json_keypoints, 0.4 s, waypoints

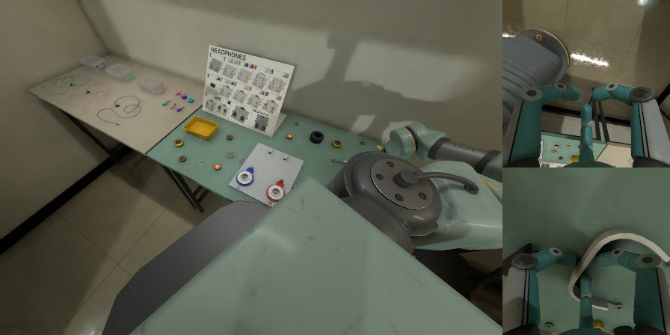R 33 -592 6, 0 1 -100, 92 40 0, 35, tips 0 -26 133, 22 13 132, -22 13 133. L 314 369 199, 0 0 -100, 42 91 0, 22, tips 0 19 133, 17 -10 132, -17 -9 133. Base. Head -41 55. Camera 75 -48 583, 43 -37 -82, -66 -75 0
{"right": {"points": [33.4, -592.9, 125.9, 8.1, -603.2, 5.9, 58.8, -581.0, 6.0], "thumb": [0.0, -25.5, 132.9], "index": [22.2, 13.0, 132.5], "middle": [-22.5, 12.8, 132.9]}, "left": {"points": [314.3, 369.2, 319.2, 323.1, 388.3, 199.2, 305.1, 350.1, 199.2], "thumb": [0.0, 19.1, 132.6], "index": [16.7, -9.5, 132.4], "middle": [-16.7, -9.3, 132.9]}, "base": [0.0, 0.0, 0.000], "head": [-0.718, 0.967]}

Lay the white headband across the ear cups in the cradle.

{"right": {"points": [32.8, -593.2, 122.7, 11.4, -601.9, 2.7, 54.2, -583.1, 2.8], "thumb": [0.0, -19.5, 132.9], "index": [18.7, 10.5, 132.5], "middle": [-18.0, 10.3, 132.9]}, "left": {"points": [314.4, 369.2, 319.3, 323.2, 388.3, 199.3, 305.2, 350.0, 199.3], "thumb": [0.0, 18.1, 132.7], "index": [16.8, -9.6, 132.4], "middle": [-16.4, -9.1, 132.8]}, "base": [0.0, 0.1, 0.000], "head": [-0.716, 0.967]}
